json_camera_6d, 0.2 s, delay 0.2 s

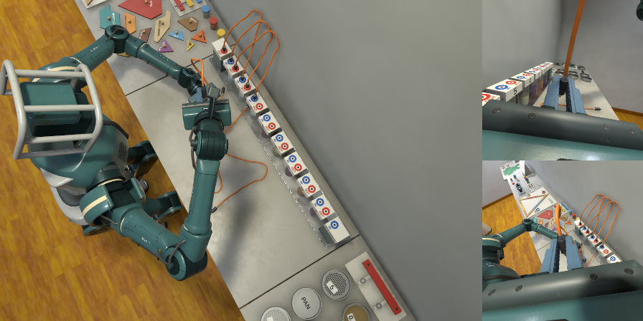R -95 -174 945, -14 -68 72, 99 -12 8, 13. L -76 -164 1327, 61 71 -34, -78 61 -14, 12. Base. Camera 1429, 4 -29 -96
{"right": {"position": [-0.095, -0.174, 0.945], "rotation": [-0.030, -0.727, -0.686, 0.989, -0.120, 0.083], "gripper": 0.013}, "left": {"position": [-0.076, -0.164, 1.327], "rotation": [-0.106, -0.356, -0.929, -0.781, 0.607, -0.144], "gripper": 0.012}, "base": [0.000, 0.000, 0.000]}

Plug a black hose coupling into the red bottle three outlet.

{"right": {"position": [-0.081, -0.166, 0.969], "rotation": [0.006, -0.700, -0.714, 0.995, -0.070, 0.077], "gripper": 0.000}, "left": {"position": [-0.070, -0.168, 1.327], "rotation": [-0.028, -0.279, -0.960, -0.748, 0.643, -0.165], "gripper": 0.000}, "base": [0.000, 0.000, 0.000]}
